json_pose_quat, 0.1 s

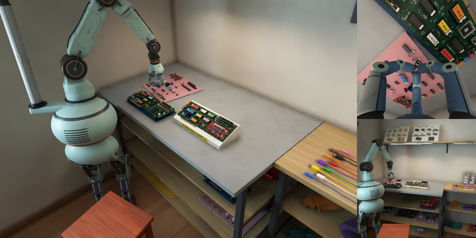R 154 -402 90, 0 0 -100, 67 74 0, 8, tips 0 -14 132, 8 6 132, -10 6 132. Base. Camera -1304 -469 805, 83 -2 -55, -7 -100 -6
{"arm": {"position": [0.154, -0.402, 0.090], "rotation": [0.000, 0.360, 0.933, -0.001], "gripper": 0.008, "thumb": [0.000, -0.014, 0.132], "index": [0.008, 0.006, 0.132], "middle": [-0.010, 0.006, 0.132]}, "base": [0.000, 0.000, 0.000]}

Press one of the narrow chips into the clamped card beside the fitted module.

{"arm": {"position": [0.114, -0.402, 0.089], "rotation": [-0.003, 0.546, 0.838, 0.002], "gripper": 0.005, "thumb": [0.000, -0.012, 0.131], "index": [0.008, 0.004, 0.132], "middle": [-0.009, 0.005, 0.131]}}
